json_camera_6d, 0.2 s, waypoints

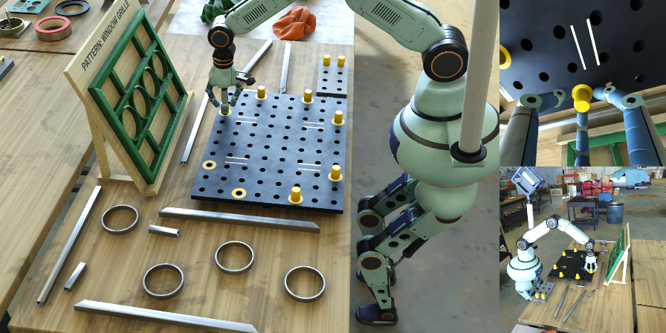R -77 -188 1764, 0 74 67, -83 37 -41, 38, tips 0 -27 147, 23 13 146, -24 13 146. Base. Camera 1098, -1 -75 -67
{"arm": {"position": [-0.077, -0.188, 1.764], "rotation": [0.558, 0.557, -0.615, -0.830, 0.373, -0.415], "gripper": 0.038, "thumb": [0.000, -0.027, 0.147], "index": [0.023, 0.013, 0.146], "middle": [-0.024, 0.013, 0.146]}, "base": [0.000, 0.000, 0.000]}

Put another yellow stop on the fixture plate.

{"arm": {"position": [-0.076, -0.199, 1.756], "rotation": [0.558, 0.557, -0.615, -0.830, 0.373, -0.415], "gripper": 0.038, "thumb": [0.000, -0.027, 0.147], "index": [0.024, 0.014, 0.147], "middle": [-0.024, 0.013, 0.147]}, "base": [0.000, 0.000, 0.000]}
